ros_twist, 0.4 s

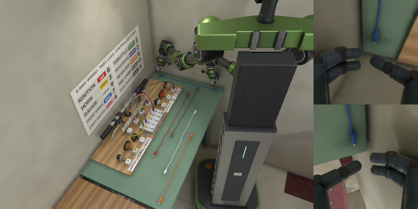R 498 112 83, 24 -36 -90, 90 -28 35, 13, tips 0 -15 129, 12 15 130, -12 15 131. L 653 547 81, 37 13 -92, -87 40 -30, 13, tips 0 15 130, 12 -14 131, -12 -14 131. Base. Camera -1013 308 1390, 69 12 -72, 11 -99 -7

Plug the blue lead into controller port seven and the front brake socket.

right_twist: {linear: {x: 0.000, y: 0.002, z: -0.051}, angular: {x: 0.00, y: 0.00, z: 0.00}}
right_gripper: {position: 0.013}
right_thumb: {thumb_x: 0.000, thumb_y: 0.000, thumb_z: 0.000}
right_index: {index_x: 0.000, index_y: 0.000, index_z: 0.000}
right_middle: {middle_x: 0.000, middle_y: 0.000, middle_z: 0.000}
left_twist: {linear: {x: -0.001, y: 0.001, z: -0.051}, angular: {x: 0.00, y: 0.00, z: 0.00}}
left_gripper: {position: 0.013}
left_thumb: {thumb_x: 0.000, thumb_y: 0.000, thumb_z: 0.000}
left_index: {index_x: 0.000, index_y: 0.000, index_z: 0.000}
left_middle: {middle_x: 0.000, middle_y: 0.000, middle_z: 0.000}
cmd_vel: {linear: {x: 0.000, y: 0.000}, angular: {z: 0.000}}
